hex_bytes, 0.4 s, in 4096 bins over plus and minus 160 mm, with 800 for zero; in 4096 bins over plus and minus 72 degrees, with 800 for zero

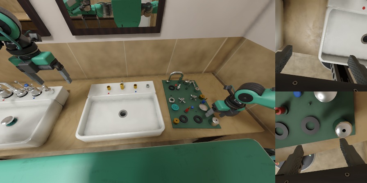R 452 503 236, -2 100 1, 100 2 -3, 72. L -361 279 290, 0 100 0, 100 0 8, 110. Base. Camera 630, 0 77 64, 100 0 0

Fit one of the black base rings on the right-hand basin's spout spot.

82D78087A80F7F77D4587800800800800800800000800800800
